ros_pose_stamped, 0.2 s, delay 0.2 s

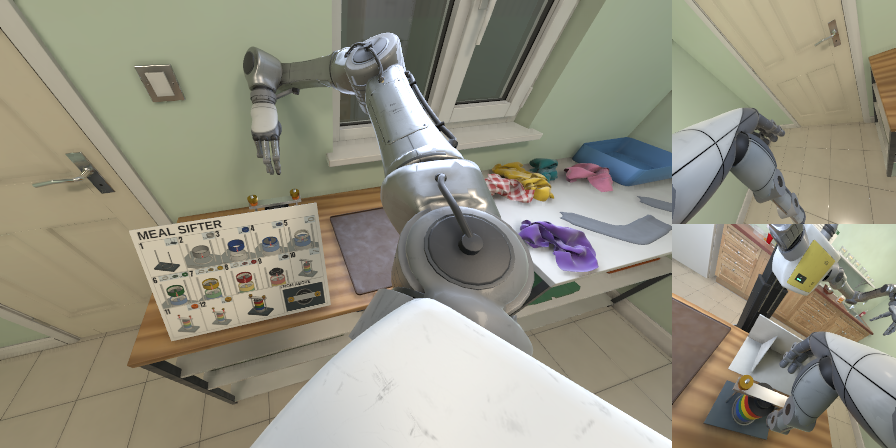R 604 -414 295, 1 1 -100, -67 74 0, 69, tips 12 8 134, 26 94 136, 6 94 135, -11 43 71. L 490 449 372, 0 0 -100, -100 0 0, 104, tips 9 10 133, 25 -112 135, 6 -113 135, -11 -113 131. Base. Head -51 45. Camera 105 -64 628, 44 -55 -71, -78 -62 0
right_pose: {position: {x: 0.6036, y: -0.4145, z: 0.2947}, orientation: {x: -0.359, y: 0.933, z: 0.002, w: 0.004}}
right_gripper: {position: 0.0692}
right_thumb: {thumb_x: 0.0116, thumb_y: 0.0082, thumb_z: 0.1341}
right_index: {index_x: 0.0256, index_y: 0.0936, index_z: 0.1356}
right_middle: {middle_x: 0.0065, middle_y: 0.0936, middle_z: 0.1355}
right_ring: {ring_x: -0.0106, ring_y: 0.0430, ring_z: 0.0712}
left_pose: {position: {x: 0.4902, y: 0.4487, z: 0.3716}, orientation: {x: 0.707, y: -0.707, z: 0.000, w: 0.001}}
left_gripper: {position: 0.1037}
left_thumb: {thumb_x: 0.0088, thumb_y: 0.0099, thumb_z: 0.1331}
left_index: {index_x: 0.0249, index_y: -0.1125, index_z: 0.1348}
left_middle: {middle_x: 0.0065, middle_y: -0.1126, middle_z: 0.1353}
left_ring: {ring_x: -0.0114, ring_y: -0.1133, ring_z: 0.1313}
base: {forward: 0.0000, left: 0.0000, turn_left: 0.000}
head: {pan: -0.898, tilt: 0.787}

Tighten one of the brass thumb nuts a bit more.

right_pose: {position: {x: 0.6028, y: -0.4172, z: 0.2959}, orientation: {x: -0.359, y: 0.933, z: 0.001, w: 0.001}}
right_gripper: {position: 0.0695}
right_thumb: {thumb_x: 0.0112, thumb_y: 0.0080, thumb_z: 0.1341}
right_index: {index_x: 0.0256, index_y: 0.0939, index_z: 0.1356}
right_middle: {middle_x: 0.0064, middle_y: 0.0938, middle_z: 0.1355}
right_ring: {ring_x: -0.0106, ring_y: 0.0430, ring_z: 0.0713}
left_pose: {position: {x: 0.4900, y: 0.4487, z: 0.3718}, orientation: {x: 0.707, y: -0.707, z: 0.000, w: 0.001}}
head: {pan: -0.895, tilt: 0.786}
